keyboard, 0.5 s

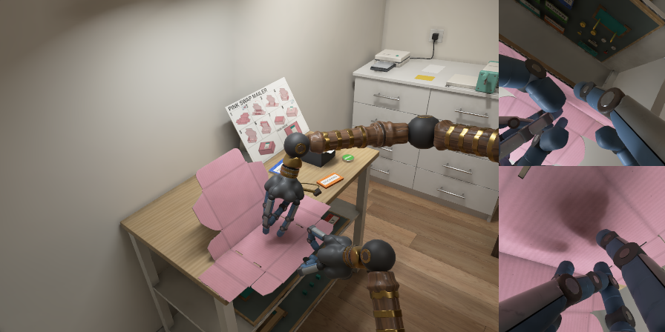R 7 831 915, -31 91 -26, -64 -41 -65, 0, tips 0 29 159, 32 6 189, -1 37 190, -32 3 189. L 120 878 799, -47 64 61, 33 77 -55, 15, tips 0 0 178, 34 0 132, 0 -35 132, -35 0 132. Base. Camera 1683, -5 54 84, 100 10 0

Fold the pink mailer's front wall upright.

R> a21 f30 w15 L> a34 f21 s15 i4 q6 j5 x1
